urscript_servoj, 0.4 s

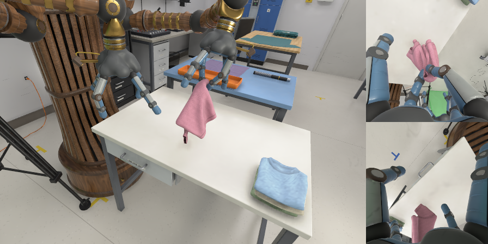R joints 54 111 -89 119 -71 80 148, 581 -202 909, 0 0 -100, -10 100 0, 141, tips 0 -84 179, 144 0 159, 0 76 179, -146 0 158. L joints 22 92 -72 73 99 -96 -138, 782 14 966, -5 -28 -96, 98 -20 1, 0, tips 0 9 180, 115 0 177, 0 -11 182, -116 0 177. Torso joints 113. Base. Camera 1063 -553 1231, -45 69 -57, 81 58 6
servoj([0.9374, 1.9380, -1.5617, 2.0823, -1.2478, 1.3976, 2.5902]) # right
rq_move(72) # right
set_thumb([0.000, -0.084, 0.179]) # right
set_index([0.144, 0.000, 0.159]) # right
set_middle([0.000, 0.076, 0.179]) # right
set_ring([-0.146, 0.000, 0.158]) # right
servoj([0.3875, 1.6039, -1.2579, 1.2783, 1.7270, -1.6820, -2.4173]) # left
rq_move(255) # left
set_thumb([0.000, 0.009, 0.180]) # left
set_index([0.115, 0.000, 0.177]) # left
set_middle([0.000, -0.011, 0.182]) # left
set_ring([-0.116, 0.000, 0.177]) # left
set_torso([0.113])
set_base([0.000, 0.000, 0.0000])

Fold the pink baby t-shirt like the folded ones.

servoj([0.9762, 1.8984, -1.5170, 2.1239, -1.2649, 1.4424, 2.6080]) # right
rq_move(112) # right
set_thumb([0.000, -0.071, 0.179]) # right
set_index([0.146, 0.000, 0.158]) # right
set_middle([0.000, 0.056, 0.179]) # right
servoj([0.3996, 1.5760, -1.2973, 1.2919, 1.6939, -1.6733, -2.4343]) # left
set_thumb([0.000, -0.020, 0.159]) # left
set_index([0.116, 0.000, 0.177]) # left
set_middle([0.000, 0.032, 0.148]) # left
set_base([0.000, 0.000, 0.0002])
